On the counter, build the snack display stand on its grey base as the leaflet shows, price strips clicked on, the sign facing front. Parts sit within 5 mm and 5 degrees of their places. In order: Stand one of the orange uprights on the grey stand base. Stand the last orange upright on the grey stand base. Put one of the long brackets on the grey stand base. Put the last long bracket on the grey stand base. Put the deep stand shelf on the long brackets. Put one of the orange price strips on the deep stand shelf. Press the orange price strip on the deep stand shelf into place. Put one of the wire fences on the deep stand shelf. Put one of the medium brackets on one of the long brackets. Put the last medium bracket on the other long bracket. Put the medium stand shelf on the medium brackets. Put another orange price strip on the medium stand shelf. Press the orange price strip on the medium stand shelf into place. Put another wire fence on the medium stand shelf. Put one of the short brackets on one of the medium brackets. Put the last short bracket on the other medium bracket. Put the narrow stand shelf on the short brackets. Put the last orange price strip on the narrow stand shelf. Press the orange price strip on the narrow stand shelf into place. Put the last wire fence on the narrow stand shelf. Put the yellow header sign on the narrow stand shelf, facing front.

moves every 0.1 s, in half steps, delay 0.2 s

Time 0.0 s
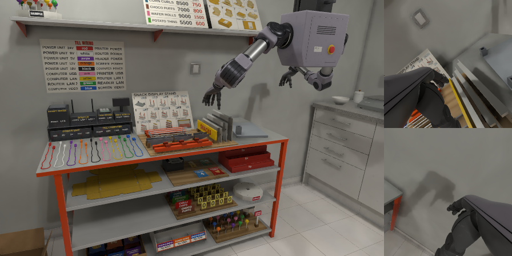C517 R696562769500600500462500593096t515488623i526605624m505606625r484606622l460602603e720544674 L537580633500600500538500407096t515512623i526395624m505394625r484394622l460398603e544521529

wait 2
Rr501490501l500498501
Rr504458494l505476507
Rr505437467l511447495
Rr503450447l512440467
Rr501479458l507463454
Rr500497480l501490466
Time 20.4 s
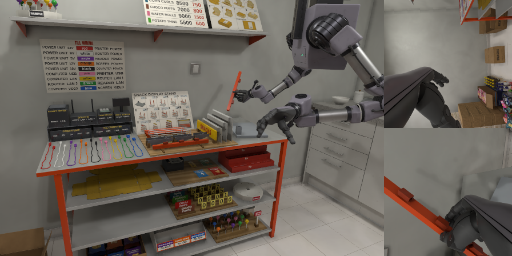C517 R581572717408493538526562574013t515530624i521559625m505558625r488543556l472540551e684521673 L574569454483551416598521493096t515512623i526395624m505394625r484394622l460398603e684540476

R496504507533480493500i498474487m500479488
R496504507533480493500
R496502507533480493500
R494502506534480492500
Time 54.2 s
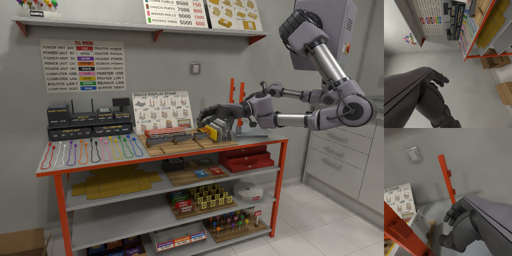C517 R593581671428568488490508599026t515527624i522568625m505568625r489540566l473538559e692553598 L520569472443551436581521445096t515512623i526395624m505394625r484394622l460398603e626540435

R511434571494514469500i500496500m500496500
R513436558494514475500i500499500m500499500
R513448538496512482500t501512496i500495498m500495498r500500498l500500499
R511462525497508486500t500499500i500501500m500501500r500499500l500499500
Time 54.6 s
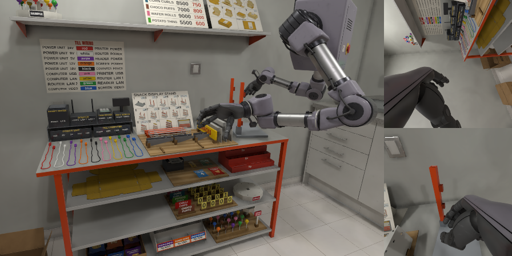C517 R594569689444582492503512599016t515532624i522563625m505562625r489540566l473538559e680549615 L520569472443551436581521445096t515512623i526395624m505394625r484394622l460398603e626540435

R506480511497504492500t501507498i500496499m500496499r500500499l500500499
R501492504t502512496i499493499m500494498r500500497l500500497
Rt502518493i499490497m500491496r500500497
Rt499492503i500503502m500503502r500500502l500500502
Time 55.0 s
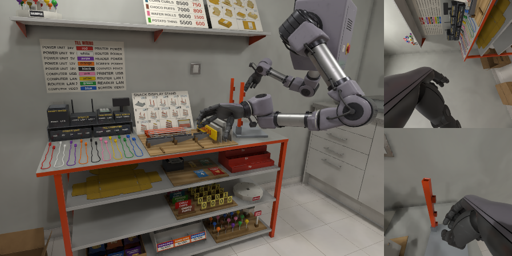C517 R597561695452588493511514598010t515536623i522561624m505561624r489540565l473538559e674546622 L520569472443551436581521445096t515512623i526395624m505394625r484394622l460398603e626540435

B500500501
B502503506
Rt500495501i500502500 B504508516
B506514528
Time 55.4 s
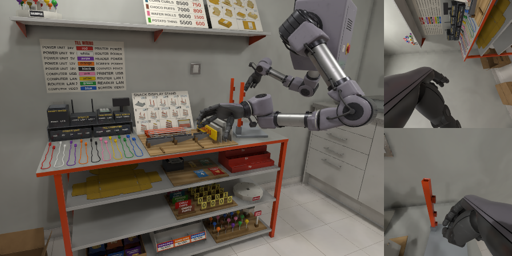C517 R597561695452588492511514598006t515538623i522559625m505559625r489540565l473538559e674546622 L520569472443551436581521445096t515512623i526395624m505394625r484394622l460398603e626540435

R497500497 B508519540
B511524551
B513528560
B514532567
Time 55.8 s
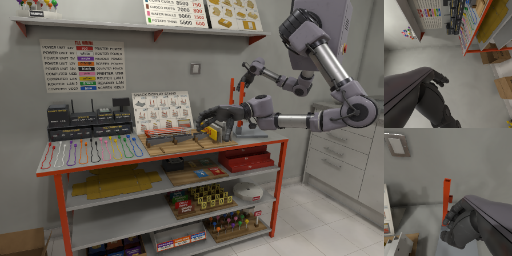C517 R579561690453588489504514599013t515533624i522561625m505561625r489540566l473538560e662546622 L519569461448551432585521451096t515512623i526395624m505394625r484394622l460398603e628540432

B514535573
B515537577
B516538581
B516539581
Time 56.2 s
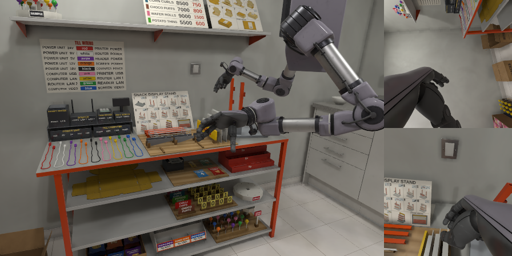C517 R536561669456588480485514598013t515533624i522561625m505561625r489540566l473538560e630546619 L520569434462552423592521468096t515512623i526395624m505394625r484394622l460398603e632540426

B516539582
B515537578
B514535574
B513532566
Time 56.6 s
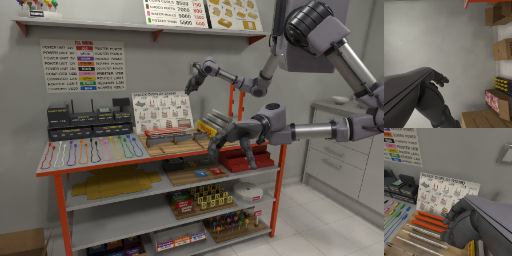C517 R489561633462588471463514592013t515533624i522561625m505561625r489540566l473538560e592546606 L529569400480551417597521490096t515512623i526395624m505394625r484394622l460398603e640540419

B512527557
B510523549
B508518538
B506513528
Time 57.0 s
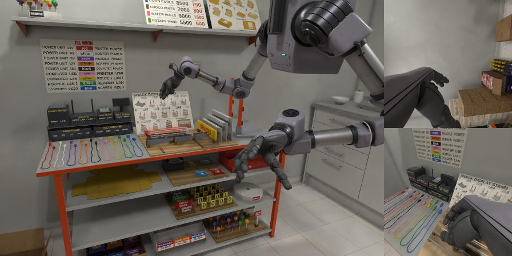C517 R458561594469588464445515582013t515533624i522561625m505561625r489540566l473538560e564546588 L543569374497552414597521510096t515512623i526395624m505394625r484394622l460398603e648540414

B504507516
hold
hold
hold
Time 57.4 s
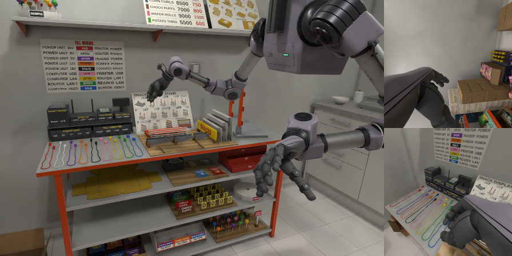C517 R446561576472588461438514577013t515533624i522561625m505561625r489540566l473538560e553546579 L550569364505551414596521518096t515512623i526395624m505394625r484394622l460398603e651540413

hold
hold
R500516506503504497500
R501536513506510497500
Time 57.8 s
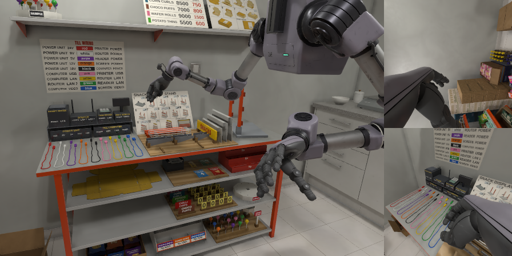C517 R446561576472588461438514577013t515533624i522561625m505561625r489540566l473538560e553546579 L550569364505551414596521518096t515512623i526395624m505394625r484394622l460398603e651540413

R500556517508514494500
R501570521510516493500
R500584525513516493500
R501594527514516492500
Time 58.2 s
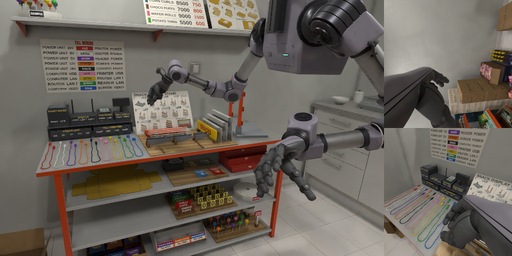C517 R446567579472590466443513581013t515533624i522561625m505561625r489540566l473538560e553549575 L550569364505551414596521518096t515512623i526395624m505394625r484394622l460398603e651540413

R504600527514514492500
R501596527516512493500
R503596528516510493500
R503592528513510493500
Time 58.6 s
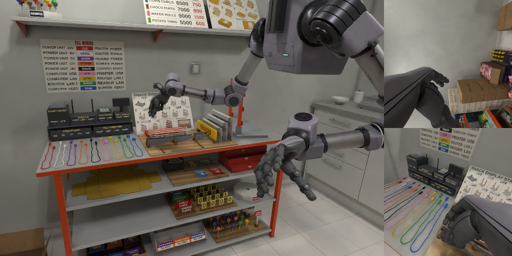C517 R447586585474594477453509588013t515533624i522561625m505561625r489540566l473538560e552553566 L550569364505551414596521518096t515512623i526395624m505394625r484394622l460398603e651540413

R503582528511510494500
R501570524510508496500
R501556518507506496500
R500542511504504499500
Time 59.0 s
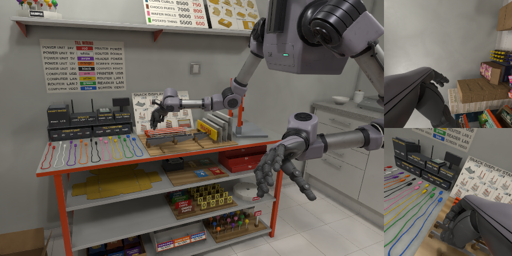C517 R447605591478597487459503591013t515533624i522561625m505561625r489540566l473538560e549554560 L550569364505551414596521518096t515512623i526395624m505394625r484394622l460398603e651540413

R500522506
hold
hold
hold
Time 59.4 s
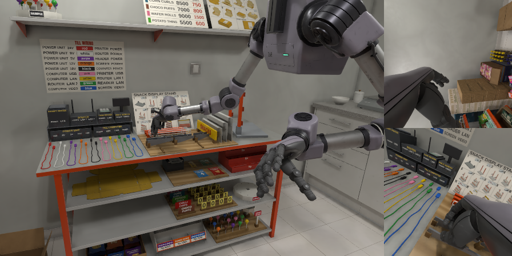C517 R447614594479597491462500592013t515533624i522561625m505561625r489540566l473538560e546554557 L550569364505551414596521518096t515512623i526395624m505394625r484394622l460398603e651540413

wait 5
R501500501
R503500503
hold
hold
hold
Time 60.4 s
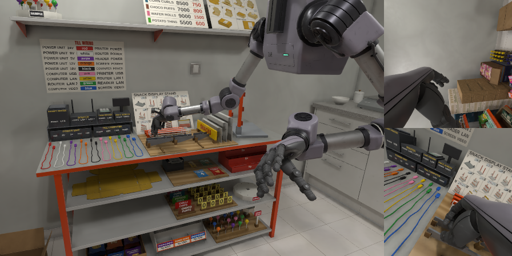C517 R448614594479597491462500593013t515533624i522561625m505561625r489540566l473538560e547554558 L550569364505551414596521518096t515512623i526395624m505394625r484394622l460398603e651540413

R499514496
R499526493501502499500
R499534493
R500532497
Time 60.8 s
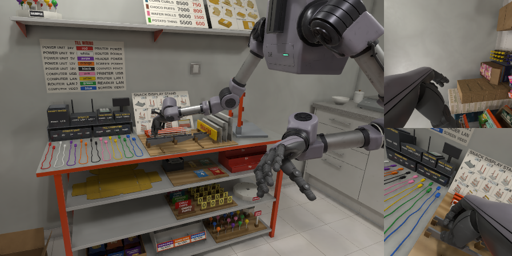C517 R448616594479597491462500593013t515533624i522561625m505561625r489540566l473538560e547554557 L550569364505551414596521518096t515512623i526395624m505394625r484394622l460398603e651540413

R503532500
R500528500
R499516499
hold
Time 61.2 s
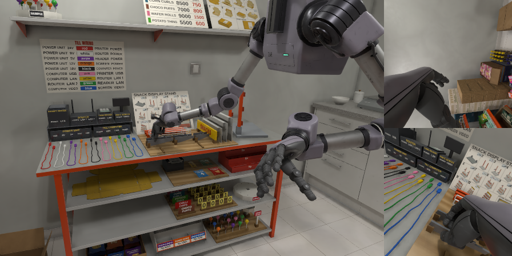C517 R448623593479597492463500593013t515533624i522561625m505561625r489540566l473538560e544554555 L550569364505551414596521518096t515512623i526395624m505394625r484394622l460398603e651540413

hold
Rt500501500i500498500m500498500
Rt500504500i500495500m500495500
R499500501m500495500
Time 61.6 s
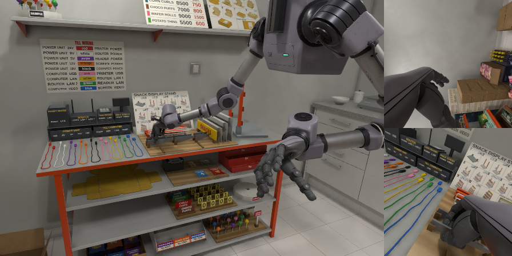C517 R448624593479597492463500593013t515533624i522561625m505561625r489540566l473538560e543554554 L550569364505551414596521518096t515512623i526395624m505394625r484394622l460398603e651540413

Rt500504500i500495500m500495500
Rt500504500i500495500m500494500
Rt500504500i499495500
Rt501507498i500496499m500496498
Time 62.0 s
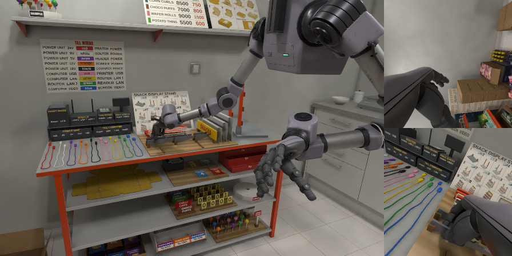C517 R447624593479597492463500593003t515537624i521556626m505555626r489540566l473538560e543553554 L550569364505551414596521518096t515512623i526395624m505394625r484394622l460398603e651540413

Rt503524489i499488494m500489493r500500498l500500498
Rt506538477i498480489m500482487r500500497
Rt506541474i498478488m500479486r500500497l500500497
R501500501t506541474i498477488r500500497
